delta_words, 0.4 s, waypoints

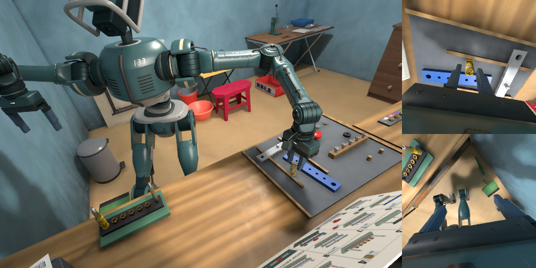R -577 313 538, 0 100 0, -100 0 7, 110. L 270 553 504, -1 100 0, -43 0 90, 35. Base. Camera 623, -8 60 80, 99 13 0

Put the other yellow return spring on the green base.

R right 0 L down 18 tipaway 0 B500500499
